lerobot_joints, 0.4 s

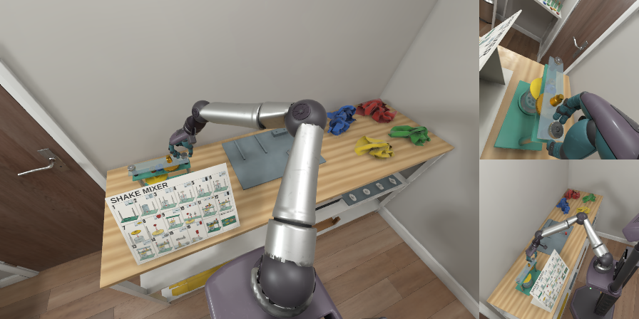R joints 34 61 66 82 -33 44 -42, 618 135 227, 1 -2 -100, 41 91 -2, 34, tips 15 22 125, 24 71 126, 7 72 125, -10 41 66, -22 39 59. Torso joints 809. Base. Camera 15 123 832, 61 -24 -75, -37 -93 0
{"j1.pos": 34.0, "j2.pos": 60.9, "j3.pos": 66.3, "j4.pos": 82.0, "j5.pos": -32.9, "j6.pos": 43.6, "j7.pos": -42.4, "grip.pos": 35, "thumb_x.pos": 15.0, "thumb_y.pos": 22.4, "thumb_z.pos": 124.5, "index_x.pos": 23.6, "index_y.pos": 71.1, "index_z.pos": 125.8, "middle_x.pos": 6.7, "middle_y.pos": 71.8, "middle_z.pos": 125.5, "ring_x.pos": -9.8, "ring_y.pos": 40.7, "ring_z.pos": 65.7, "little_x.pos": -21.5, "little_y.pos": 39.0, "little_z.pos": 59.3, "t1.pos": 809.5, "forward.pos": 0.0, "left.pos": 0.0, "turn_left.pos": 0.0}

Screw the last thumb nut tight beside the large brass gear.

{"j1.pos": 17.8, "j2.pos": 76.7, "j3.pos": 75.0, "j4.pos": 46.5, "j5.pos": -33.8, "j6.pos": 95.5, "j7.pos": -99.9, "grip.pos": 25, "thumb_x.pos": 15.0, "thumb_y.pos": 27.4, "thumb_z.pos": 124.5, "index_x.pos": 23.6, "index_y.pos": 64.1, "index_z.pos": 125.8, "middle_x.pos": 6.7, "middle_y.pos": 66.8, "middle_z.pos": 125.5, "ring_x.pos": -9.8, "ring_y.pos": 40.6, "ring_z.pos": 65.4, "little_x.pos": -21.0, "little_y.pos": 39.2, "little_z.pos": 58.9, "t1.pos": 809.5, "forward.pos": 0.0, "left.pos": 0.1, "turn_left.pos": 0.0}
